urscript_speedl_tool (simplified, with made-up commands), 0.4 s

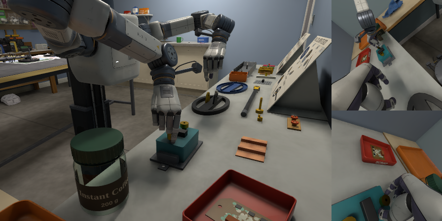R 15 275 535, -1 100 1, 12 1 -99, 21, tips 15 22 124, 15 73 125, 6 45 70, -10 41 61, -22 40 56. L 175 181 861, 0 100 0, 47 0 88, 21, tips 15 -22 124, 15 -72 125, 7 -43 74, -10 -41 66, -21 -39 60. Camera 354, 0 35 93, 100 1 0

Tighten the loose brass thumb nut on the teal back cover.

right: speedl(in_tool([0.002, 0.000, -0.001, 0.00, -0.01, -1.95]), a=5)
right: rq_move(200)
right: set_thumb([0.001, 0.000, 0.002])
right: set_index([0.000, 0.000, 0.000])
right: set_middle([0.001, -0.002, 0.005])
right: set_ring([0.001, -0.004, 0.008])
right: set_little([0.001, 0.000, 0.003])
left: speedl(in_tool([0.000, 0.000, 0.000, 0.00, 0.00, 0.00]), a=5)
left: rq_move(199)
left: set_thumb([0.000, 0.000, 0.000])
left: set_index([0.000, 0.000, 0.000])
left: set_middle([0.000, 0.000, 0.000])
left: set_ring([0.000, 0.000, 0.000])
left: set_little([0.000, 0.000, 0.000])
